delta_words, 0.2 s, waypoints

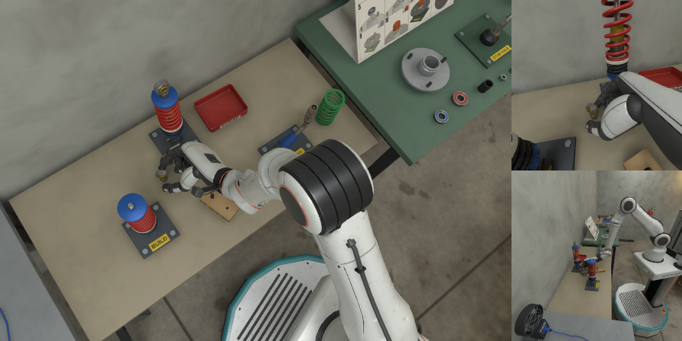R -149 1069 337, -66 73 -15, -23 -1 97, 19, tips 21 38 177, 23 95 178, 8 62 105, -14 57 94, -31 56 84. Camera 1092, 8 94 32, 100 -9 0

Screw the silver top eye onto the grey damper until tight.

R left 3 down 3 near 1 tipaway 0 open 1t500500500i500500500m499500500r500500500l500500500
